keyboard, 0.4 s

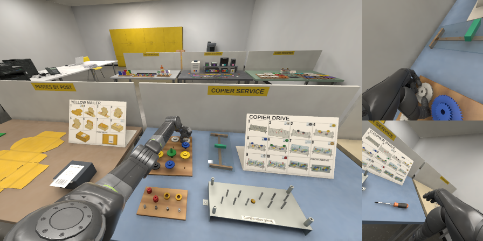R 568 388 -32, 24 91 34, 52 -42 74, 96, tips 15 -12 123, 21 106 124, 4 106 125, -13 107 122, -28 104 102. L 20 594 704, 0 100 -1, -61 -1 -79, 18, tips 17 -23 107, 17 -71 108, 6 -43 74, -10 -40 66, -21 -39 60. Base. Head 38 30. Camera 609, -1 52 85, 100 2 0

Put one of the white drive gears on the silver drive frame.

L> x9 thumb 1 -5 -1 index 1 9 0
